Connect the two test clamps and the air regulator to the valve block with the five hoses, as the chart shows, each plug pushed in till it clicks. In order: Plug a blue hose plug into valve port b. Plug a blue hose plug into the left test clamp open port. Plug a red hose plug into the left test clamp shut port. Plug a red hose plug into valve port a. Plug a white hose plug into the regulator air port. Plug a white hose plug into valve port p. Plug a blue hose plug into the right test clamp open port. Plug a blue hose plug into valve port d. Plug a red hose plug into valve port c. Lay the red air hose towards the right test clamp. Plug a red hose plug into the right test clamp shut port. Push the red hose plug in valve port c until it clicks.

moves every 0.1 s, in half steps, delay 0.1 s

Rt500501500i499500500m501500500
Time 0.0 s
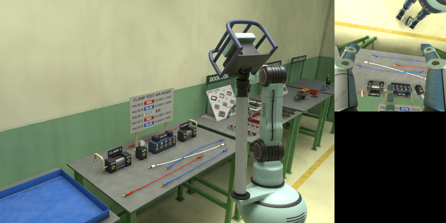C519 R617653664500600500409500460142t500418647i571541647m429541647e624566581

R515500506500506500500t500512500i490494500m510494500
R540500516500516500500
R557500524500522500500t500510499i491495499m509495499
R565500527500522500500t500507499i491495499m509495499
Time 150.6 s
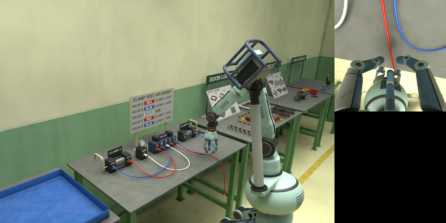C519 R577717682500600500591500542033t500476647i521512647m478512647e629592651

R504504499500534500500
R502502500500522500500
hold
hold
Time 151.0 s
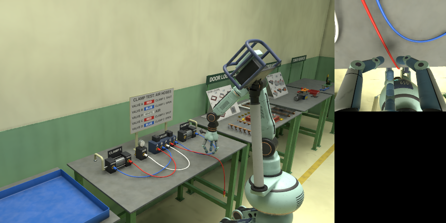C519 R577717682500600500597500523033t500476647i521512647m478512647e629592652

R492526499
R486550500
R490554501
R498546502
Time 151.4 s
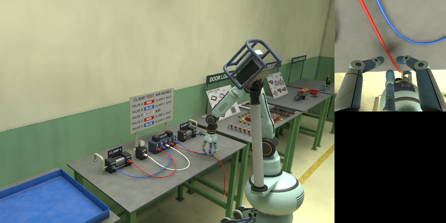C519 R575725682501600500597499523033t500476647i521512647m478512647e622595656

R500526500
hold
hold
R500500500t500506500i496498500m505497500
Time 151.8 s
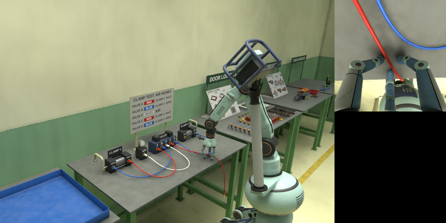C519 R575729682500600500597500524033t500476647i521512647m478512647e620596657

hold
Rt500506500i495497500m505497500
Rt500506500i495497500m505497500
Rt500505500i495497500m505497500
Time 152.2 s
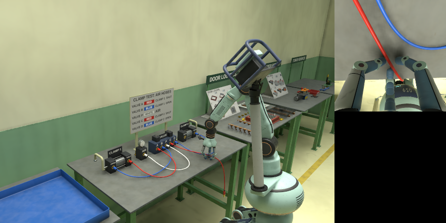C519 R575729682500600500597500524022t500482647i517510647m483509647e620596657

Rt500506500i495497500m505497500
Rt500506500i495497500m505497500
Rt500506500i495497500m505497500
Rt500506500i495497500m506497500
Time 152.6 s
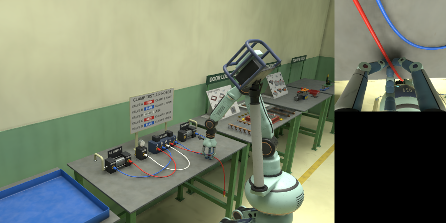C519 R575729682500600500597500524008t500489647i511507647m489506647e620596657

Rt500506500i495497500m506497500
R502498500i495497499m505497499
R503484506500496500500t500504498i496498498m505497497
R506466513500490500500t500506497i494496497m507496496
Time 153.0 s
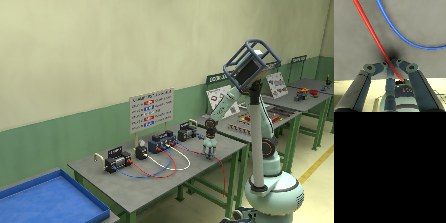C519 R575729682500600500597500524000t500493648i508505648m493504648e621596657

R511444522500482500500t500506497i493496497m507495496
R514428528500478500500t500510495i489493493m512493493
R517424537500476500500t500513493i485491490m516490490
R520426543500474500500m516490489
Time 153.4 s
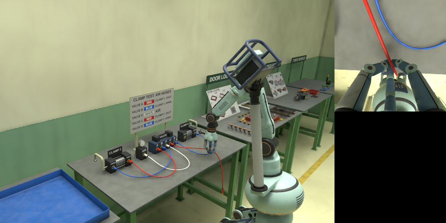C519 R578715687500600500593500537000t500494647i507504647m494504647e631592651

R523436552500472498500t500513493i485491490
R526446562500470498500
R529456571500470498500
R532462575500470498500i484492490
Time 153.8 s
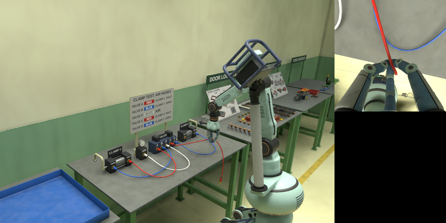C519 R582702700500600500582500557000t500494647i507503647m495503647e634591650

R532466577500468500500
R533468579500468500500
R535470580502468498500
R537474582502468498500
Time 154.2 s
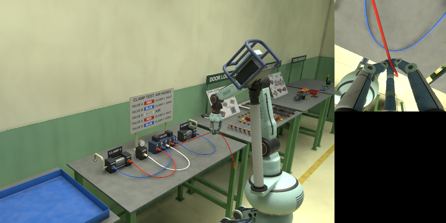C519 R588695717499600499567501575000t500494647i507502647m495503647e632592655

R541484580502466498500
R547492581502464500500
R552502578500464500500
R556508580502464498500m515491490
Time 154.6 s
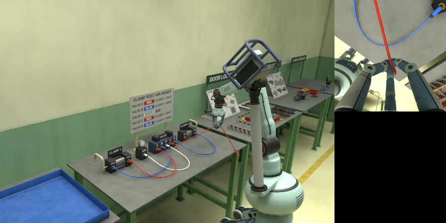C519 R597692734499600499544501590000t500494648i509501648m495503647e630595664

R554510578502466498500
R552510578502468498500
R551512582502470500500
R547514583502474500500
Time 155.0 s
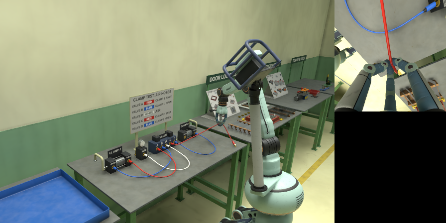C519 R607694751500600499520501598000t500494648i509501648m495503647e630600676

R541514584502476498500
R535514582502480498500
R529514567502484500500
R520512547502488500500
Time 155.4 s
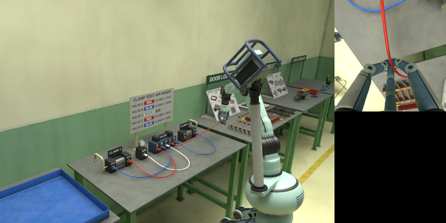C519 R615697769500600499503501600000t500494647i508502647m496504647e631609689

R511506526
hold
hold
hold
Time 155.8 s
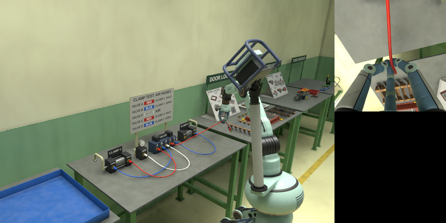C519 R617698773500600500499500600000t500494647i508502647m496504647e631610691

R502500502500500500500
hold
hold
hold
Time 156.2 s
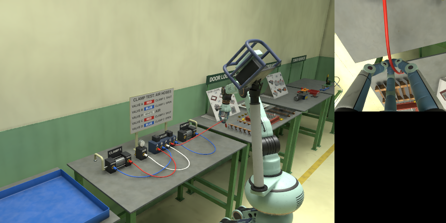C519 R617698774500600500499500600000t500494647i507503647m496504647e631611691

hold
hold
hold
hold
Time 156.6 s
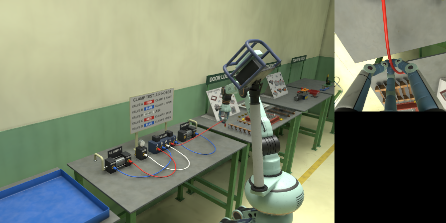C519 R617698773500600500499500600000t500494647i507503647m496504647e631611691

hold
hold
hold
hold
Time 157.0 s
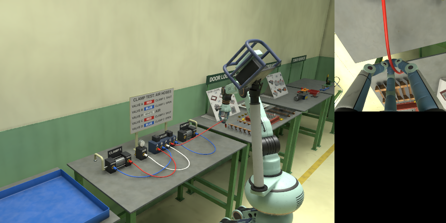C519 R617698773500600500499500600000t500494647i507503647m496504647e631611691

hold
hold
hold
hold
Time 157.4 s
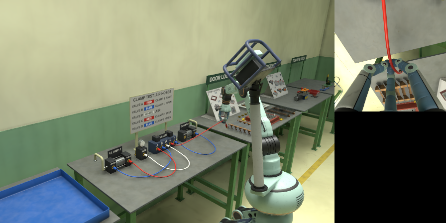C519 R617698773500600500499500600000t500494647i507503647m496504647e631611691

hold
hold
hold
hold
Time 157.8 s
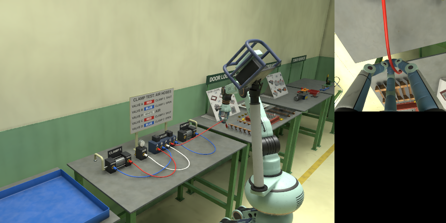C519 R617698773500600500499500600000t500494647i507503647m496504647e631611691

hold
hold
hold
hold
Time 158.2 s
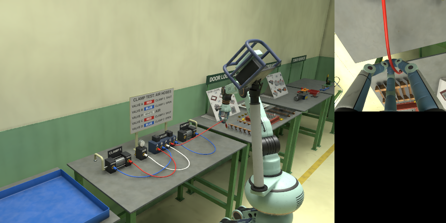C519 R617698773500600500499500600000t500494647i507503647m496504647e631611691

hold
hold
hold
hold
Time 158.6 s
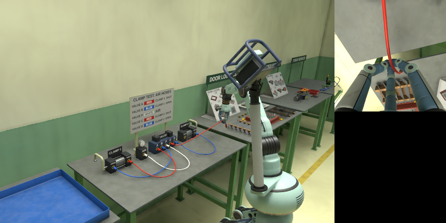C519 R617698773500600500499500600000t500494647i507503647m496504647e631611691

hold
hold
hold
hold
